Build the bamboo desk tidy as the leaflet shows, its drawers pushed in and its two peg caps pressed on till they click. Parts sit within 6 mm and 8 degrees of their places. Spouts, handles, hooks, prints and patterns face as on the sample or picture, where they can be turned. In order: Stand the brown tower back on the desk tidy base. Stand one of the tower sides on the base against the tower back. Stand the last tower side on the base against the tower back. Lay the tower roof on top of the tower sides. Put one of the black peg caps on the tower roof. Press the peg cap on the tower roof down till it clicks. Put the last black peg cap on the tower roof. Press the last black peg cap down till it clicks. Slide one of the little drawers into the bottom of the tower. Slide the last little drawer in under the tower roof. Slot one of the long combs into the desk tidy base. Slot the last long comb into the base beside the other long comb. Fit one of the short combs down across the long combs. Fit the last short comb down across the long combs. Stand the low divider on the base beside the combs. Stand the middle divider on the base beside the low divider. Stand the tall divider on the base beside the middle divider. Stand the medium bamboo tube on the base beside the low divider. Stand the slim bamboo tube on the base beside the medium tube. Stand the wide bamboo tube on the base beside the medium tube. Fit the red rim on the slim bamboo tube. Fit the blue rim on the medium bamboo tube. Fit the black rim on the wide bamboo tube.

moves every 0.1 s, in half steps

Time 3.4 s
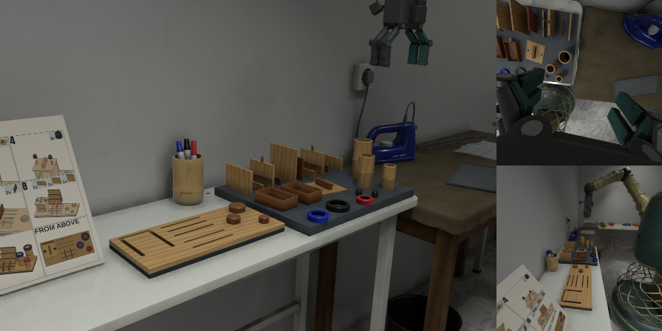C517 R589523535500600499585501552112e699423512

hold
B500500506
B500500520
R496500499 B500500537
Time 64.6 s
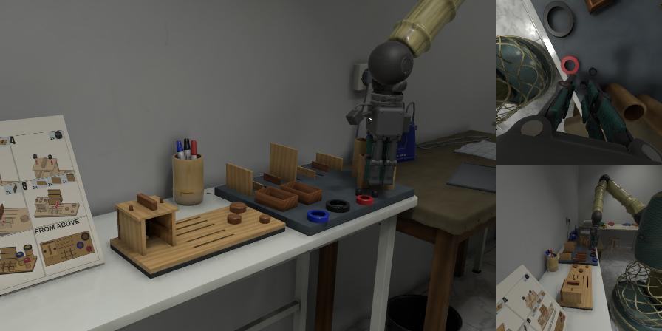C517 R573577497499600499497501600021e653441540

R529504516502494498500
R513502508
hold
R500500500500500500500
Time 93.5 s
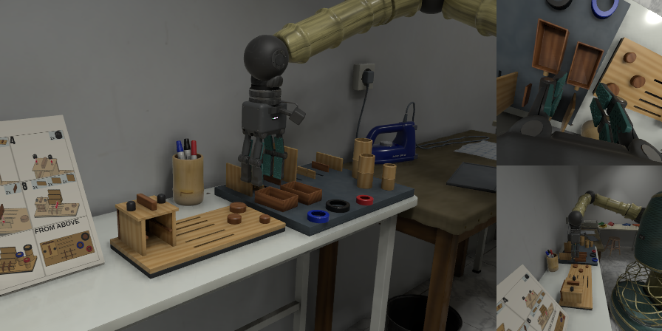C517 R510575490500600500430500428054e608478547

R508522499498502500500
R508536499
R504544499e495524505
R502536498e495522505
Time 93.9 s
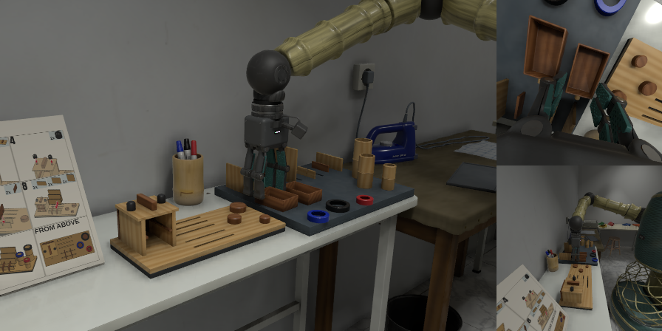C517 R511583490500600499430500429054e607482548

R500522498500502502500
R500510498
hold
hold
hold
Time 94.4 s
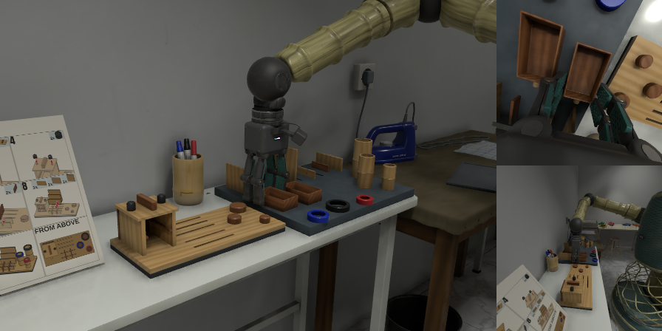C517 R511585490500600499429499429054e607483548

R500500500500500500460
R500500500500500500460
R500500500500500500460
R500500500500500500490
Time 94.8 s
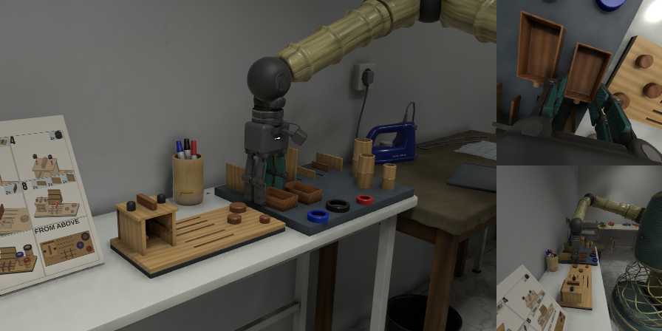C517 R511585490499600499429499429046e607483548

R500500500500500500490
R500500500500500500490
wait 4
R500486500
R500470500
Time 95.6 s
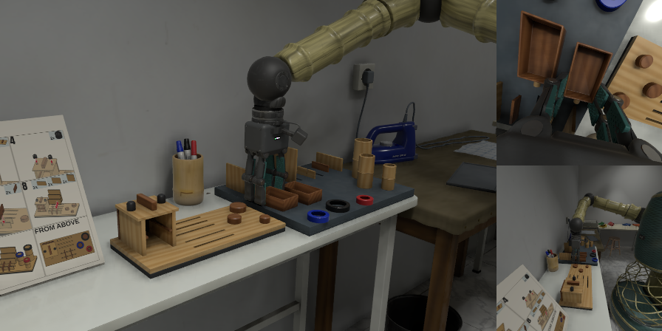C517 R511584490499600499429499429046e607483548

R502456498
R499450492500506500500e507476495
R491454479500526500500e492476487
R484466462500546498500e474472478
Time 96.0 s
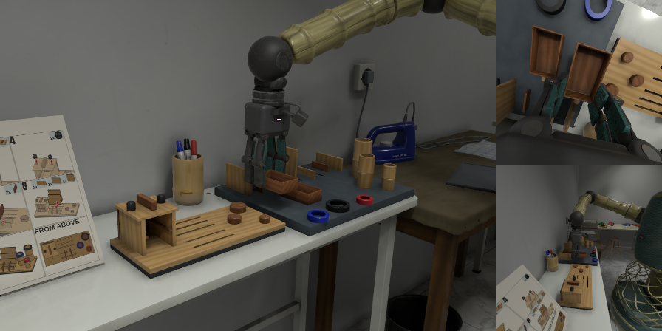C517 R511574488499600499423499436046e608478547

R481476452500558498500e463470471
R478482447500564500500e459472468
R478486447500566500500e458470466
R477486445500566500500e460468464
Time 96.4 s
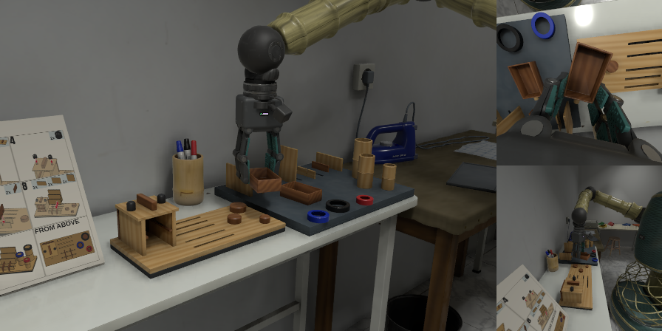C517 R506570477500600500403500477046e600471540

R477486445500566502500e462468461
R478488447500566502500e461468459
R480486446498566500500e463468457
R479486444498566500500e463468455
